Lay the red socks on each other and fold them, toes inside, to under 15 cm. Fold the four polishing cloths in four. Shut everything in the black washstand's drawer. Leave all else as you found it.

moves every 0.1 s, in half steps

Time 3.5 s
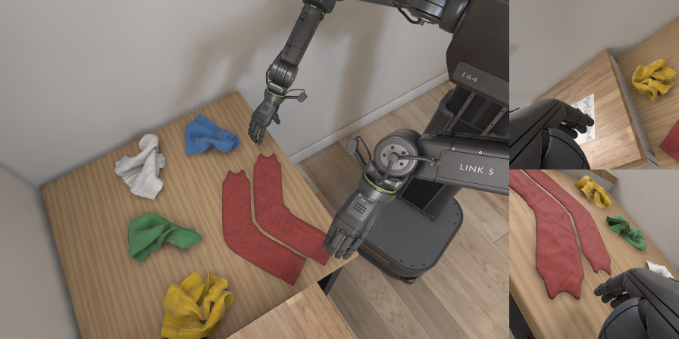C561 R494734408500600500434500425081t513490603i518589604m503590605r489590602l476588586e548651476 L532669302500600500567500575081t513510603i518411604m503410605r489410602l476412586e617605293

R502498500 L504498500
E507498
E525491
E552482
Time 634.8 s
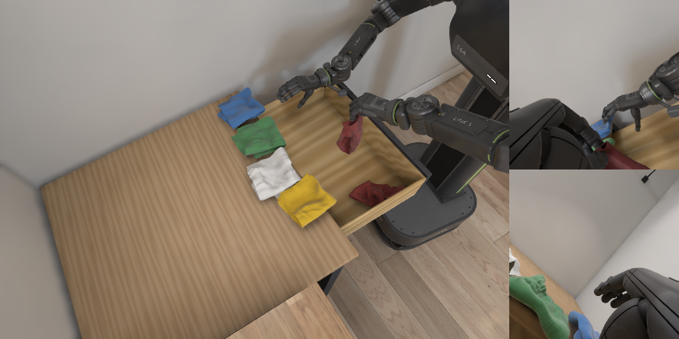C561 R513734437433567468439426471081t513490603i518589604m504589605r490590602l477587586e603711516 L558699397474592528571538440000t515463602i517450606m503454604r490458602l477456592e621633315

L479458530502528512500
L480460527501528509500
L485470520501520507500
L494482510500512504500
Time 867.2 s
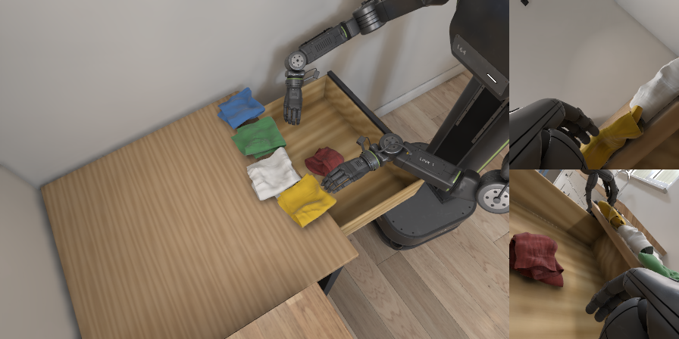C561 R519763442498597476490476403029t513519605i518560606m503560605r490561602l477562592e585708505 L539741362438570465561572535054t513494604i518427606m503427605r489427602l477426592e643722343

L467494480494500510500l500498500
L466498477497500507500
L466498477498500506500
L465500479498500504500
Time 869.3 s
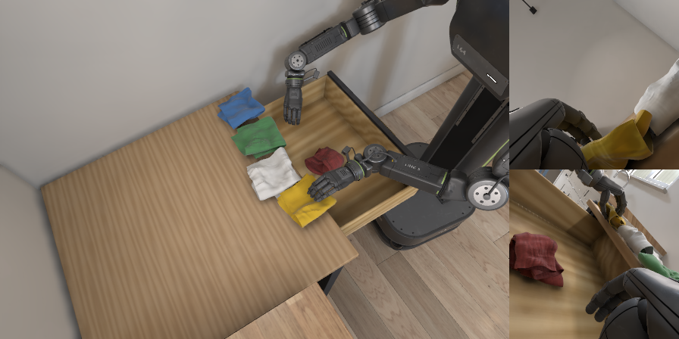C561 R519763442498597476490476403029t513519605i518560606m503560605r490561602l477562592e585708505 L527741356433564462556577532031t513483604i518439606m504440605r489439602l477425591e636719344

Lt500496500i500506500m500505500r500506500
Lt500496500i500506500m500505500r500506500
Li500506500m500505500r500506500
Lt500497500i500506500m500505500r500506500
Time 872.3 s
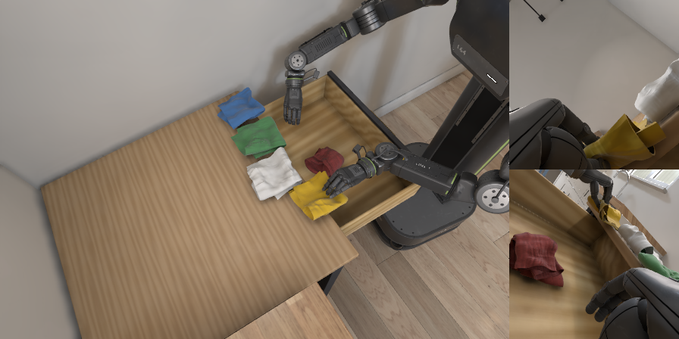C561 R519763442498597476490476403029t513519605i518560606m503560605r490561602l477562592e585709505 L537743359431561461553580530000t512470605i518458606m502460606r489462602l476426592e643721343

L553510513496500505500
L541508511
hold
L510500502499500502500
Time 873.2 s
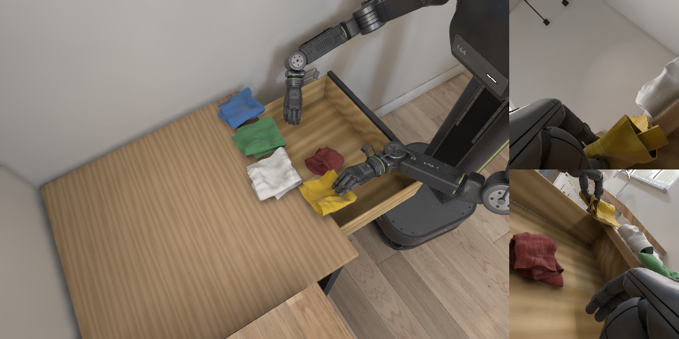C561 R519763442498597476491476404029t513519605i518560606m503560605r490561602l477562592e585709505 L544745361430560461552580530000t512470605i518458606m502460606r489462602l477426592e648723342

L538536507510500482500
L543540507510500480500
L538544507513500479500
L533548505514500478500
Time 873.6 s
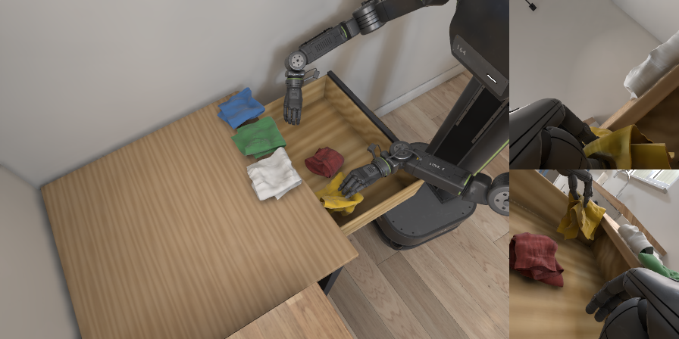C561 R519763442498597476491476403029t513519605i518560606m503560605r490561602l477562592e585709505 L550752362437569465560572534000t512470605i518458606m502460606r489462602l477426592e652724342

L526552504514500478500
L523550503512500477500
L519536501510500482500
L513520501
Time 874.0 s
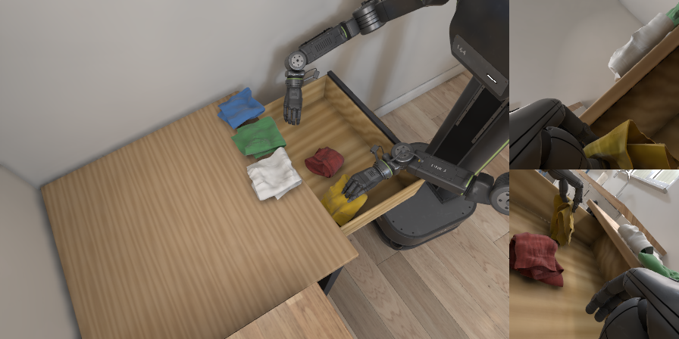C561 R519763442498597476490476403029t513519605i518560606m503560605r490561602l477562592e584709505 L553759363445577469567564538000t512470605i518458606m502460606r489462602l477426592e654724342

hold
hold
hold
hold
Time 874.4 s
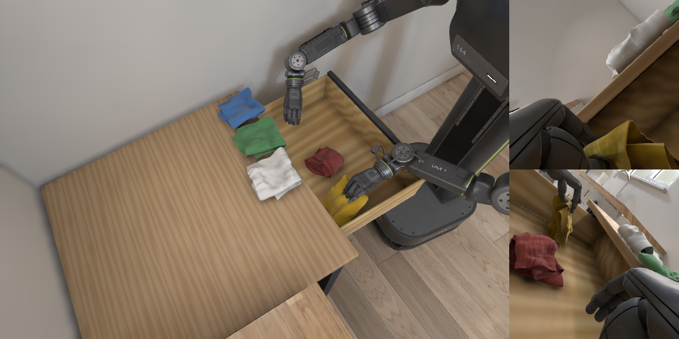C561 R519763442498597476490476403029t513519605i518560606m503560605r490561602l477562592e584709505 L554760363446579470569562539000t512470605i518458606m502460606r489462602l477426592e655724342

hold
hold
hold
hold
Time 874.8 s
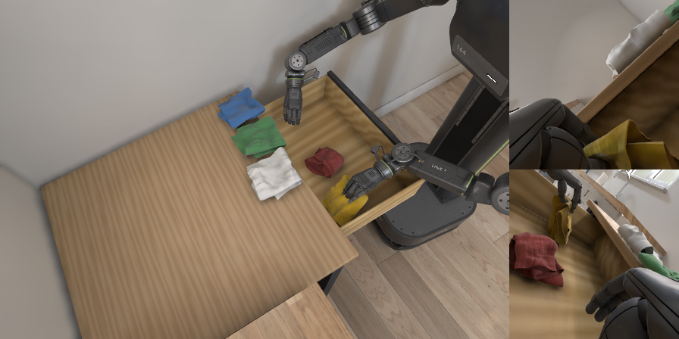C561 R519763442498597476490476403029t513519605i518560606m503560605r490561602l477562592e584709505 L554760363446579470569562539000t512470605i518458606m502460606r489462602l477426592e655724342

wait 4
L492494492
L483488489
L476482484
L473482482e476490490
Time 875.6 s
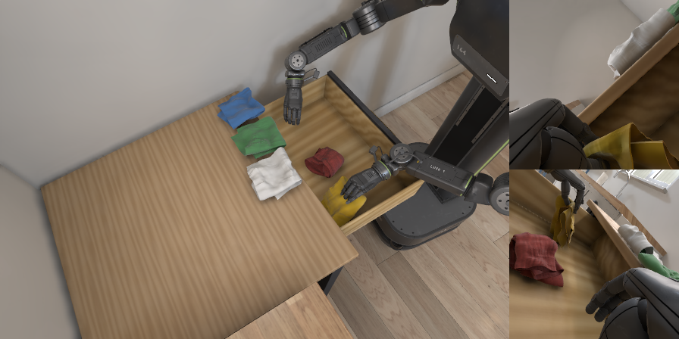C561 R519763442498597476491476403029t513519605i518560606m503560605r490561602l477562592e584709505 L552759362446579470568562539000t512470605i518458606m502460606r489462602l477426592e653724342

L468486478
L461490475
L457494473
L459498474
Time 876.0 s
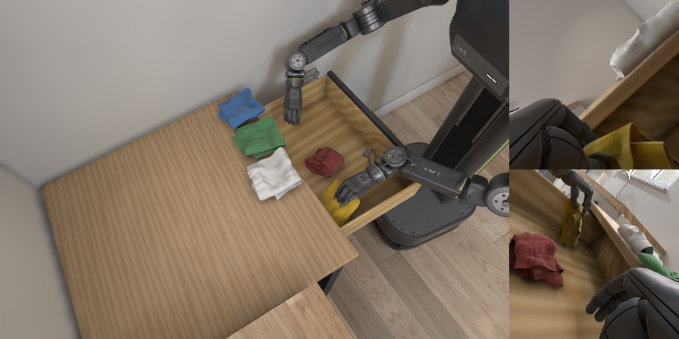C561 R519763442498597476490476403029t513519605i518560606m503560605r490561602l477562592e584709505 L546757358446579470569562539000t512470605i518458606m502460606r489462602l477426592e649722341

L476506486501500498500
L495516496502500496500
L511524505
L521528511504500495500
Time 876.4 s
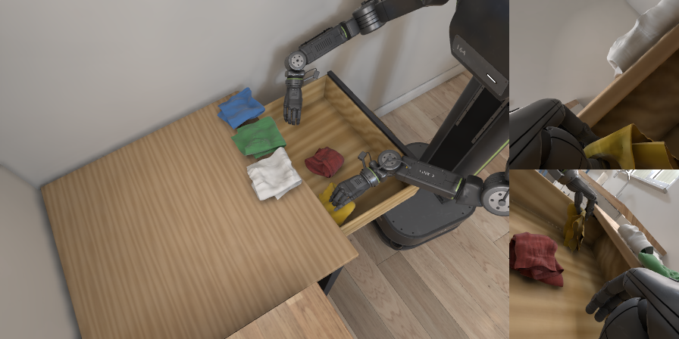C561 R519763442498597476490476403029t513519605i518560606m503560605r490561602l477562592e585709505 L543759357447580470569561539000t512470605i518458606m502460606r489462602l477426592e647722341

L532532516506500490500
L541536521511500485500
L550538525512500481500e522504500
L553540529513500479500e522504500
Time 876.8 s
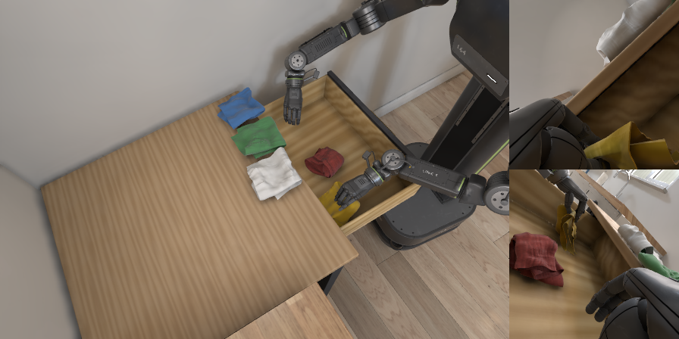C561 R519763442498597476490476403029t513519605i518560606m503560605r490561602l477562592e585709505 L549765360453584474573554542000t512470605i518458606m502460606r489462602l477426592e650723342

L553540529513500475500
L553540529513500473500
L553540529515500474500
L553538529515500474500
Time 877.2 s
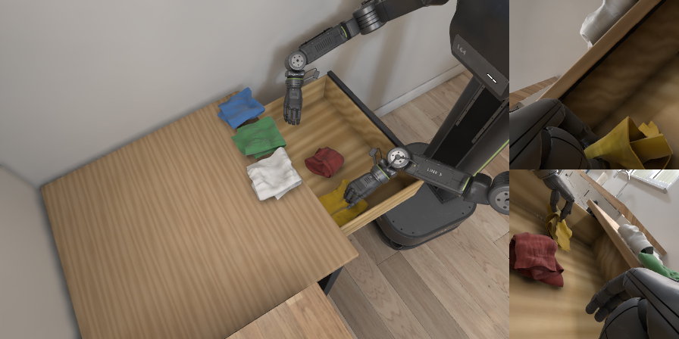C561 R519763442498597476490476403029t513519605i518560606m503560605r490561602l477562592e585708505 L557772365465591480580540545000t512470605i518458606m502460606r489462602l477426592e653724343

L548532526514500476500
L543524522513500479500
L537520520510500480500
L534516516510500482500
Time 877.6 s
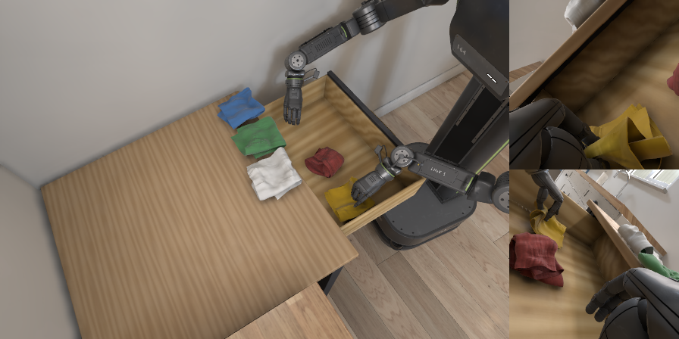C561 R519763442498597476491476403029t513519605i518560606m503560605r490561602l477562592e584708505 L565777369476596487584527548000t512470605i518458606m502460606r489462602l477426592e656725343

L523510512
hold
L507502503
hold
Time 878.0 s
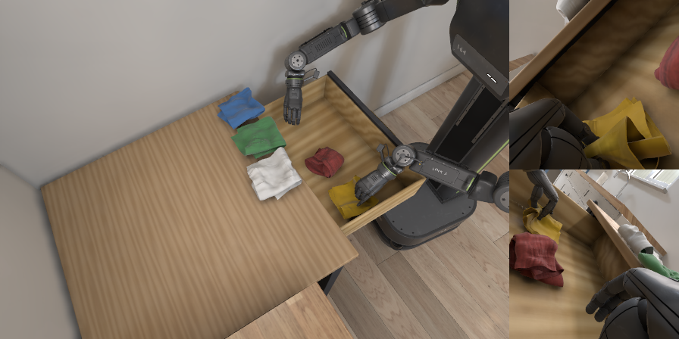C561 R519763442498597476490476403029t513519605i518560606m503560605r490561602l477562592e584708505 L567778370481598489585521548000t512470605i518458606m502460606r489462602l477426592e657725344

hold
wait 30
L486498492498498506500e486498498
L468500483494496510500
L453500476491496516500
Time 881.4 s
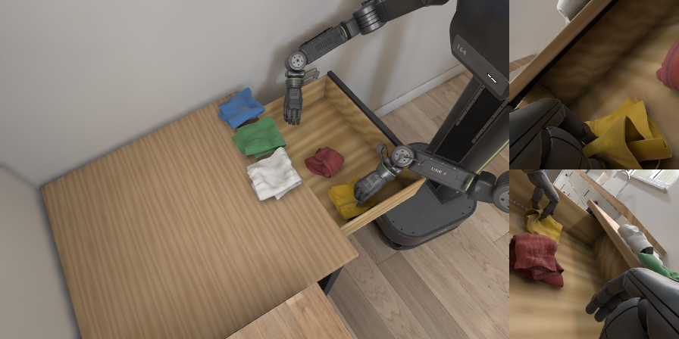C561 R519763442498597476491476403029t513519605i518560606m503560605r490561602l477562592e584709505 L566778370480597489584523548000t512470605i518458606m502460606r489462602l477426592e656725344

L449500472490494518500
L449500472490494518500
L449498472489494517500
L450498475489494517500
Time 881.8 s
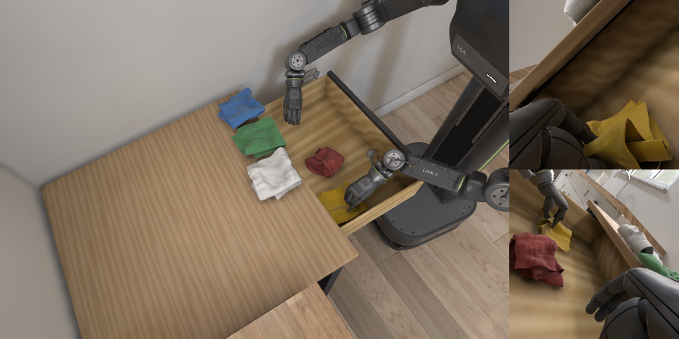C561 R519763442498597476491476403029t513519605i518560606m503560605r490561602l477562592e584709505 L557778365471594482580534550000t512470605i518458606m502460606r489463602l477426592e651725346

L452500476489494515500
L452500476491496516500
L452500474492496514500
L454500475492496514500
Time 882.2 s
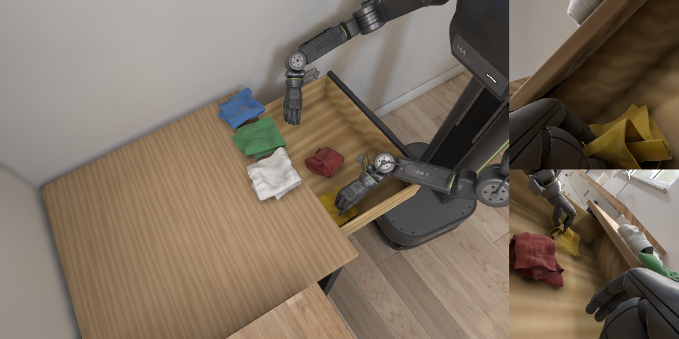C561 R519763442498597476490476403029t513519605i518560606m503560605r490561602l477562592e584709505 L548778361464590476575543550000t512470605i518458606m502460606r489463602l477426592e646725349

L454500475492496514500e457490515
L453500476492496514500e454488518
L455500477490496513500e454488518
L468498484494496510500
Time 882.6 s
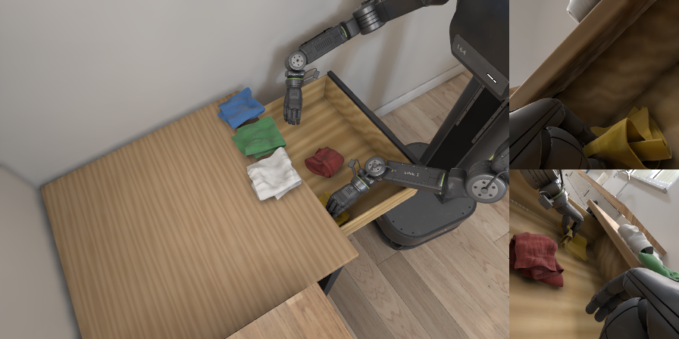C561 R519763442498597476490476403029t513519605i518560606m503560605r490561602l477562592e585708505 L541779357458586471571551549000t512470605i518458606m502460606r489462602l477426592e639723352

hold
hold
hold
hold
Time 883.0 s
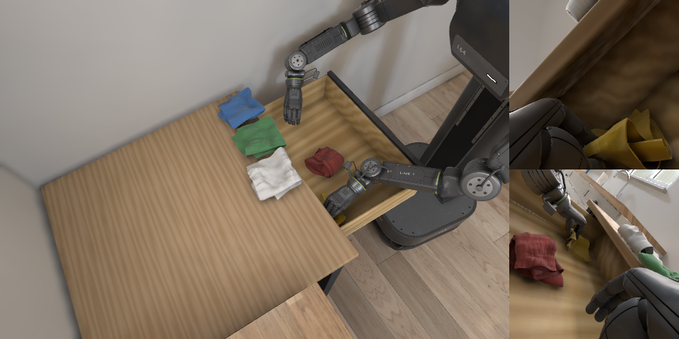C561 R519763442498597476490476403029t513519605i518560606m503560605r490561602l477562592e585709505 L538778356457585469569553549000t512470605i518458606m502460606r489462602l477426592e637723353

hold
L503498499t503480492i498510496m502504498r499497501
L503496499t502496497i500495500m501492500r498486503
Lt501515500i500478501m501475501r499470503l500502500
L506496500t501522500i500475500m500472500r500473500l500501500
L515492506t500524500i500477499m501478499l501500500
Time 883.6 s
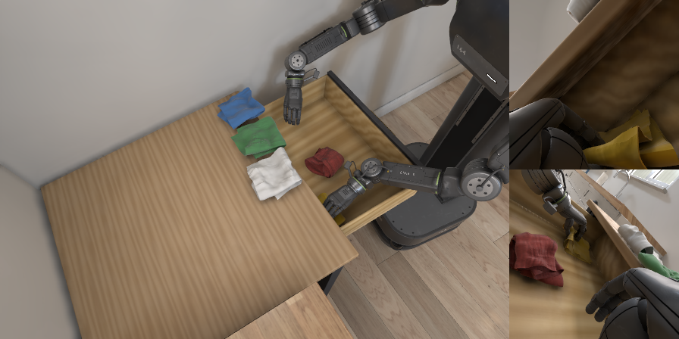C561 R519763442498597476491476403029t513519605i518560606m503560605r490561602l477562592e585709505 L538778356456585469569553549025t513479605i518443607m503440607r488439605l476427592e637723352

L527484513500502500500t500513500i500486498m501489499r500491498l501499500
L535480521i500494499m501496499r501494499l501501500
L538476524500504500500t500501500
L533466525500504500500
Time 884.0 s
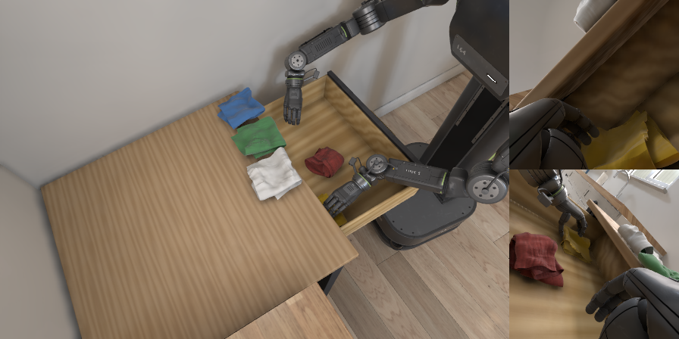C561 R519763442498597476491476404029t513519605i518560606m503560605r490561602l477562592e585709505 L543775359456585470569553548050t513492605i518429605m504430605r489429602l477427592e642724351

L527454524500506500500
L522446524500506500500
L519444523500506500500
L512458518
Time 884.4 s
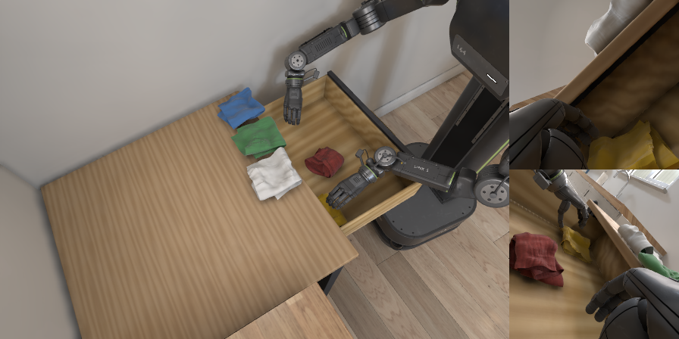C561 R519763442498597476491476404029t513519605i518560606m503560605r490561602l477562592e584709505 L546768363456585471571553546050t512492604i518429605m504429605r489429602l477427592e646725348

L507476509
hold
hold
hold
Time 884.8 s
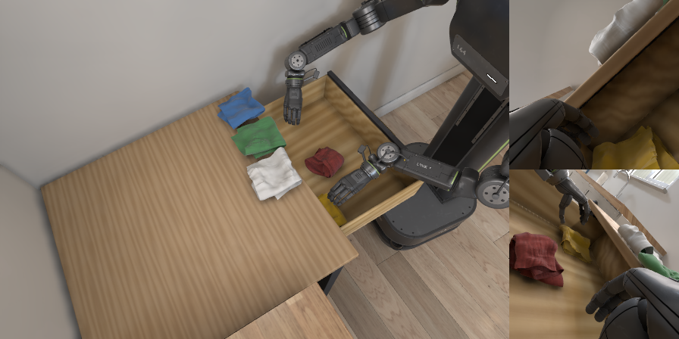C561 R519763442498597476490476403029t513519605i518560606m503560605r490561602l477562592e584709505 L547765364455585471572553545050t512492604i518429605m504429605r489429602l477427592e647725347

L492470520500504500500e485496500
L479440541500506500500e474494506
L469416559500508500500e462492514
L464410565500508500500e457490521
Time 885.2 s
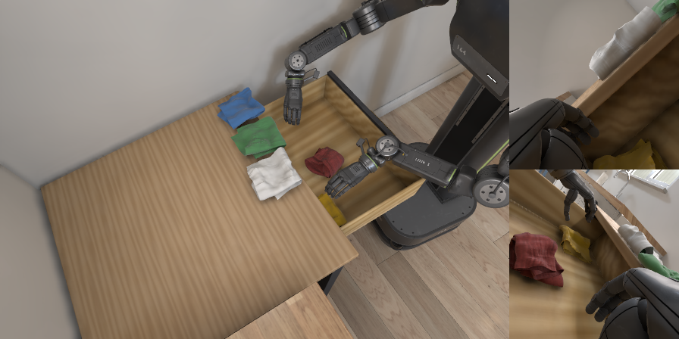C561 R519763442498597476491476403029t513519605i518560606m503560605r490561602l477562592e585709505 L544758369455585472573553544050t512492604i518429605m504429605r489429602l477427592e644724348

L459418563500510500500
L453430561500510500500
L450438559499510502500
L448444558501508503500
